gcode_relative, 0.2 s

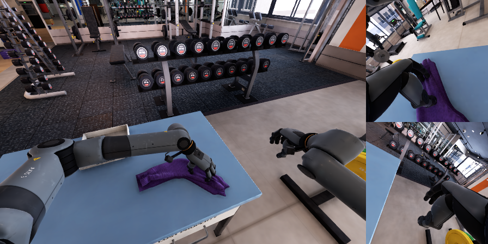R 536 -329 947, 17 1 -99, 99 0 17, 44, tips 17 16 124, 26 77 125, 6 77 124, -15 77 121. L 460 -30 823, -1 -1 -100, 28 96 -1, 52, tips 17 -12 124, 27 -81 125, 6 -81 124, -16 -81 121. Base. Camera 134 8 1402, 75 8 -66, 10 -99 0

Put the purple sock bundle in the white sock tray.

T1 G91 G1 X0.0 Y0.0 Z0.0 A0.0 B0.0 C0.0 S44.8
T2 G91 G1 X0.2 Y-0.3 Z-4.4 A0.0 B0.0 C0.0 S52.2
